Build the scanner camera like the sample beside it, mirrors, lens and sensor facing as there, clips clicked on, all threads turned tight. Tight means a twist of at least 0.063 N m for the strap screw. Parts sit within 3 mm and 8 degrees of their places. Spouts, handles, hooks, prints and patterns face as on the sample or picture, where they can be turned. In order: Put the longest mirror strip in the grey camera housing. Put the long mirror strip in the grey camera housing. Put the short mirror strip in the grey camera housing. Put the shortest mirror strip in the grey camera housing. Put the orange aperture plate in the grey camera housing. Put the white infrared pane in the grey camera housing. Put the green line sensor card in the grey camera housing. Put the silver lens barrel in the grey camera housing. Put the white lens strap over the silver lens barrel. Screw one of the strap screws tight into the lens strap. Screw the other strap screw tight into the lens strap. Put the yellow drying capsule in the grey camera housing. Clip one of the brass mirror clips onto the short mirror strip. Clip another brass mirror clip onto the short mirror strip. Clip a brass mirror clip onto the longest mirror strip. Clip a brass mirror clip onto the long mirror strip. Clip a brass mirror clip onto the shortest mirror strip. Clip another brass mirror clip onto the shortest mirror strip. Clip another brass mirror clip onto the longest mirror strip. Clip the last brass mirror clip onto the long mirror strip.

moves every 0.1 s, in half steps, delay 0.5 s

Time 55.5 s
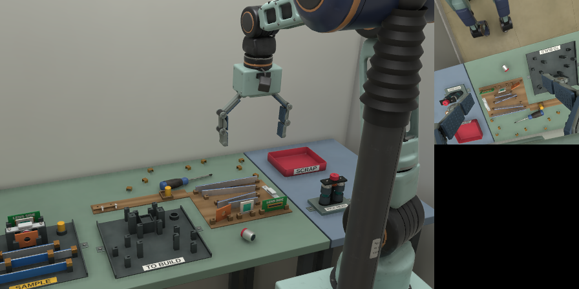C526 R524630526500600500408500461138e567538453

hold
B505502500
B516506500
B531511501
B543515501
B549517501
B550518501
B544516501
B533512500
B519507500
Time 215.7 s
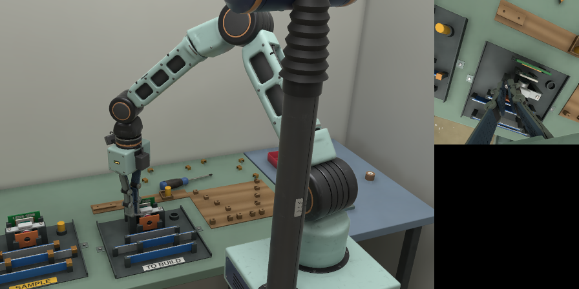C526 R450684533501600501549499587007e516559513

R500500500500610500500
R500500500500612500500e479490465
R500500500500610500500
R500500500502610499500
R500500500500610500500
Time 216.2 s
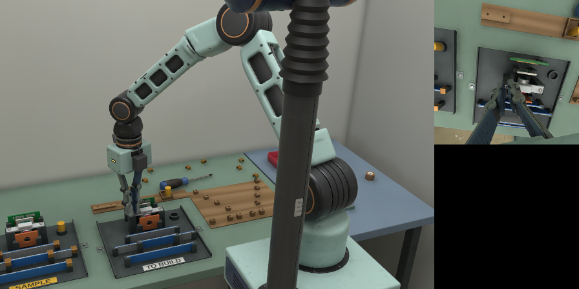C526 R450684533501600500576500565007e515558511

R500500500500610500500
R500500500500612500500
R500500500500612500500
R500500500500612500500
R500500500500610500500e479502465
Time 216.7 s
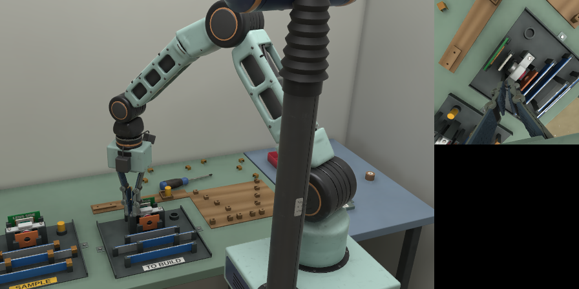C526 R450684533500600500594500467007e509557502

R500500500500612500500
R500500500502610499500
R500500500500612500500
R500500500500610500500
R500500500502612499500
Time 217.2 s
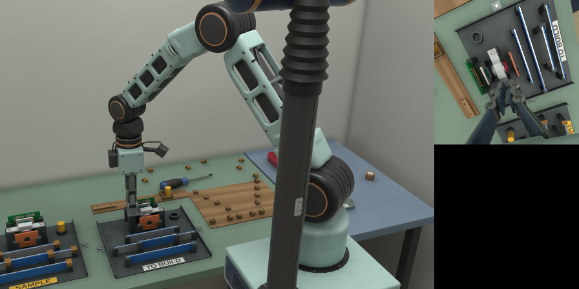C526 R450684533501600500518500402007e505556495

R500500500500612500500
R500500500500612500500
R500500500500610500500e474512465
R500502500500612500500
R500502500502612499500
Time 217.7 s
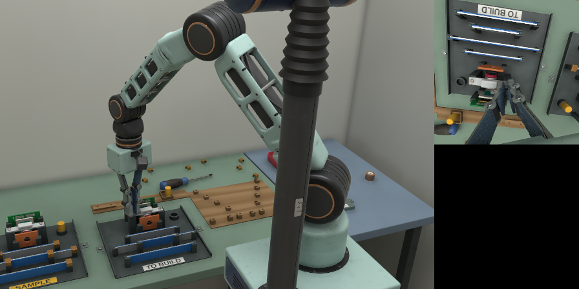C526 R450684533501600500423500436007e499557487

R500502500500612500500
R500502500500612500500
R500502500500610500500
R500502500500610500500
R500502500500610500500
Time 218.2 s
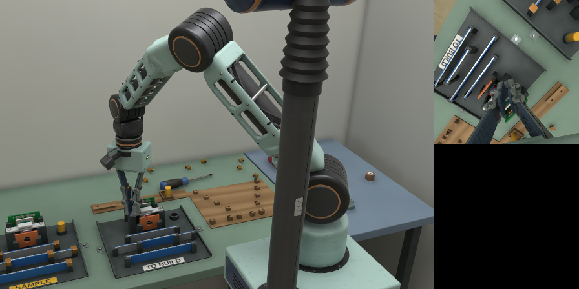C526 R450684533501600500406501534007e493560479

R500502500500610500500e475528466
R500502500500612500500
R500502500500612500500
R500502500500604500500
R500502500500564500500
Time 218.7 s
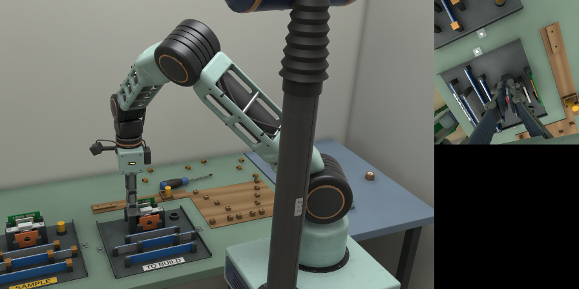C526 R450684533500600500484500599007e488564471

R500502500500524500500
hold
hold
R500502500500500500510
R500502500500500500505
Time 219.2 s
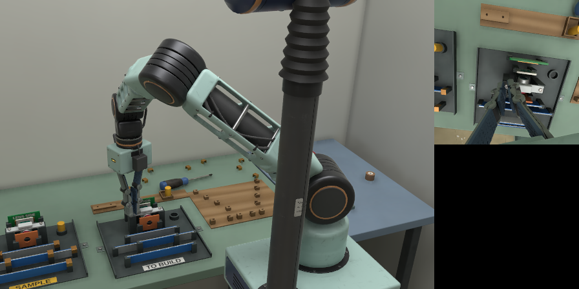C526 R450684533500600500576500565007e482571463

hold
hold
R500502500500492500500
R500502500500452500500
R500502500500410500500
